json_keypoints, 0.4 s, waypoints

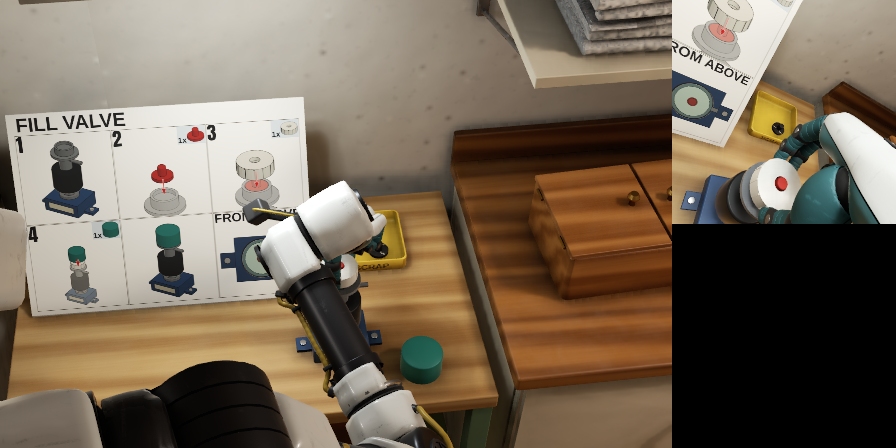R 465 -438 164, 1 1 -100, 86 -52 0, 41, tips 16 18 124, 23 74 126, 5 74 125, -10 43 56, -22 42 51. Base. Camera -410 -112 1187, 66 -24 -71, -34 -94 0
{"arm": {"points": [464.0, -439.4, 283.9, 438.7, -422.6, 163.9, 491.0, -454.4, 164.0], "thumb": [15.6, 17.8, 124.3], "index": [23.3, 74.4, 125.5], "middle": [5.4, 73.6, 125.4], "ring": [-10.0, 43.2, 55.7], "little": [-21.9, 41.7, 51.2]}, "base": [0.0, 0.0, 0.000]}

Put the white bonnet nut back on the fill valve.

{"arm": {"points": [465.6, -439.4, 283.0, 464.0, -415.8, 163.1, 467.8, -462.2, 163.0], "thumb": [17.7, 58.0, 110.3], "index": [20.8, 52.1, 119.5], "middle": [5.5, 54.6, 119.1], "ring": [-10.1, 43.5, 55.5], "little": [-21.5, 41.7, 51.2]}, "base": [-0.1, 0.0, 0.000]}
